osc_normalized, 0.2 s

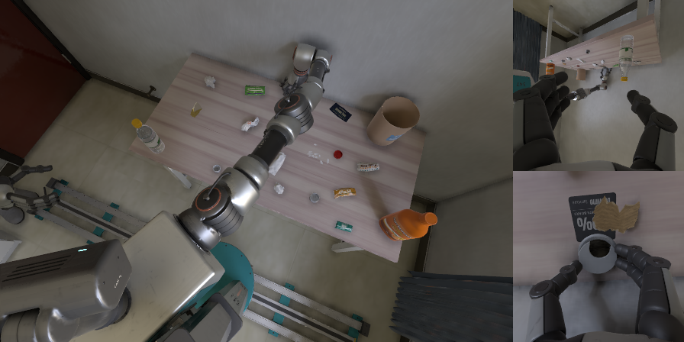R 333 -889 24, 0 -1 -100, 92 40 0, 48, tips 0 -34 145, 23 32 147, 0 32 146, -23 80 144. L 528 66 266, -27 -83 -48, 95 -30 0, 89, tips 0 54 145, 23 -53 146, 0 -53 147, -23 -53 147. Base. Camera -83 -253 1005, 25 -23 -94, -69 -73 -1

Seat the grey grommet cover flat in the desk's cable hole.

[0.002, -0.001, -0.020, 0.000, 0.000, 0.000, 0.47, 0.000, 0.000, 0.000, 0.000, 0.000, 0.000, 0.000, 0.000, 0.000, 0.000, 0.000, 0.000, 0.000, 0.000, 0.000, 0.000, 0.000, 0.000, -0.43, 0.000, 0.000, 0.000, 0.000, 0.000, 0.000, 0.000, 0.000, 0.000, 0.000, 0.000, 0.000, 0.000, 0.000, 0.000]
